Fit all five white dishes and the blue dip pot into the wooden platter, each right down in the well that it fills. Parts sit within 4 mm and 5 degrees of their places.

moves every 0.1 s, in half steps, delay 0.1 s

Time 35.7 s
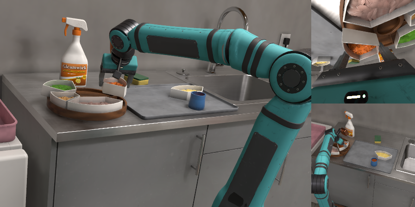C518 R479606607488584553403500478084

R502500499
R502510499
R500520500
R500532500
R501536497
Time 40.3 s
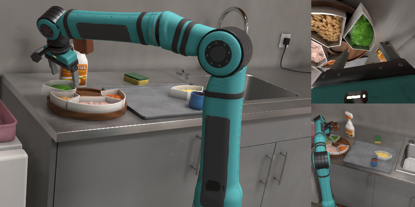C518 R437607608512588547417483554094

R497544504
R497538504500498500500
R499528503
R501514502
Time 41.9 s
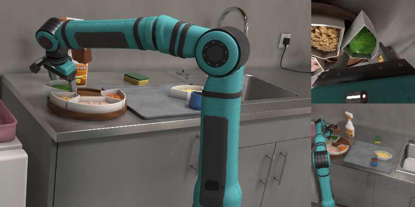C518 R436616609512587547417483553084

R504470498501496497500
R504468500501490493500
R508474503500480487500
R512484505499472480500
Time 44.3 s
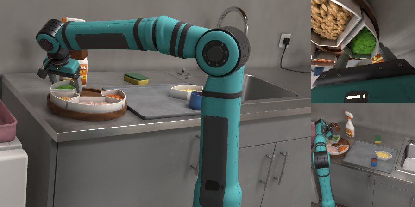C518 R439616611515586549405500530084

R502502499
hold
hold
R504498498500500500520
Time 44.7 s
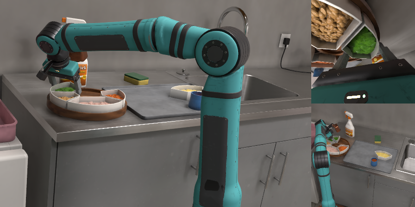C518 R439618611515586549405500530084

hold
hold
R502498499
R502490499
R502474499
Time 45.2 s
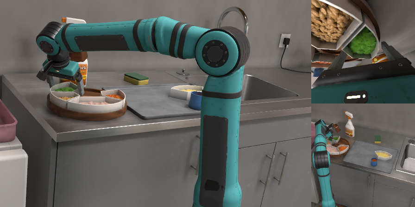C518 R439618611515586549405500530104

R504448500
R510420502500502500500
R529414512500506500500
R556424525500510500500
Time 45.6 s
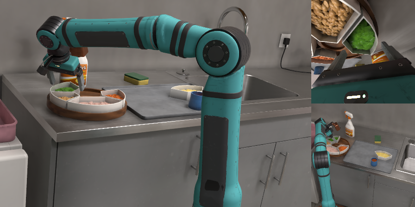C518 R439610611516586549405500530104

R590450544498516501500
R621472561498522501500
R646488574496526502500
R657494579496528502500
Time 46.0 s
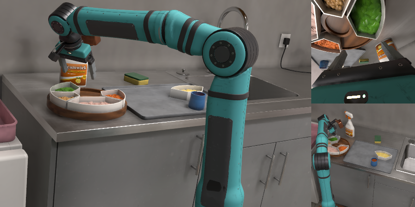C518 R453602618519586547408500538104

R663496581496530502500
R665498582496530502500
R665496582498530501500
R665498582498530501500
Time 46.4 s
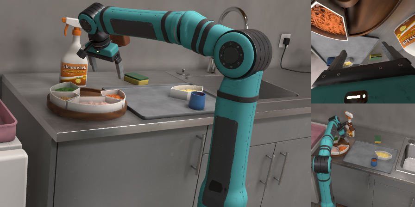C518 R475602630524588542414500551104

R665498582498530501500
R665498582498530501500
R666496583496530502500
R664496584496530502500
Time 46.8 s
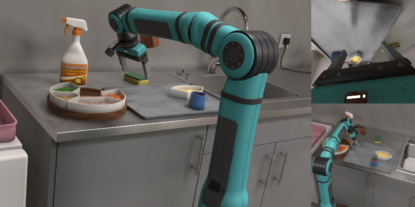C518 R503602644530589535424500565104

R664502583498530501500
R664512583498530501500
R660530580498530501500
R649550576499528503500
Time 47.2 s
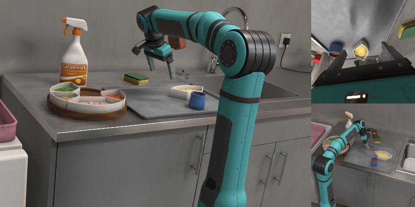C518 R526603656533590529434500576104

R628558565498524501500
R597552549500518500500
R563536531
R535520516
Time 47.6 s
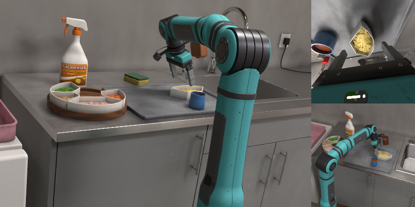C518 R548612668535591522446500584104

hold
hold
hold
R499498498
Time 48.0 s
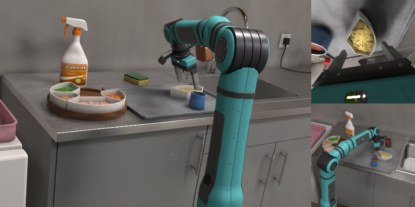C518 R551613669536591522447500585104

hold
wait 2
R496498497
hold
hold
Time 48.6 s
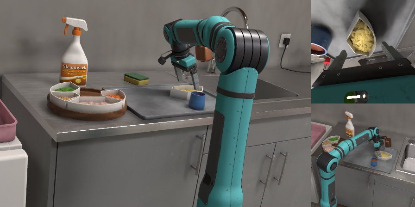C518 R551613669536591522447500585104

hold
hold
R505510502
R511524503501500502500
R514536506
